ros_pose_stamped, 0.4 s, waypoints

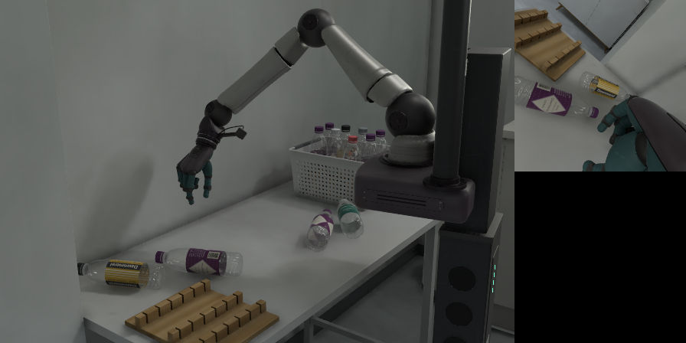R 591 132 916, 1 -2 -100, 14 99 -2, 27, tips 15 18 124, 15 76 126, 6 43 74, -10 40 66, -21 39 59. Base. Camera -303 1418 1453, 46 -84 -29, -88 -48 -2
pose: {position: {x: 0.5907, y: 0.1319, z: 0.9158}, orientation: {x: 0.070, y: 0.998, z: -0.009, w: 0.006}}
gripper: {position: 0.0272}
thumb: {thumb_x: 0.0152, thumb_y: 0.0176, thumb_z: 0.1244}
index: {index_x: 0.0152, index_y: 0.0762, index_z: 0.1255}
middle: {middle_x: 0.0064, middle_y: 0.0433, middle_z: 0.0742}
ring: {ring_x: -0.0096, ring_y: 0.0401, ring_z: 0.0659}
little: {little_x: -0.0215, little_y: 0.0394, little_z: 0.0594}
base: {forward: 0.0000, left: 0.0000, turn_left: 0.000}

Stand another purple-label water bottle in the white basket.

pose: {position: {x: 0.6037, y: 0.2383, z: 0.8779}, orientation: {x: -0.099, y: 0.995, z: -0.001, w: 0.001}}
gripper: {position: 0.0274}
thumb: {thumb_x: 0.0154, thumb_y: 0.0178, thumb_z: 0.1244}
index: {index_x: 0.0152, index_y: 0.0767, index_z: 0.1255}
middle: {middle_x: 0.0063, middle_y: 0.0433, middle_z: 0.0743}
ring: {ring_x: -0.0097, ring_y: 0.0402, ring_z: 0.0655}
little: {little_x: -0.0213, little_y: 0.0395, little_z: 0.0592}
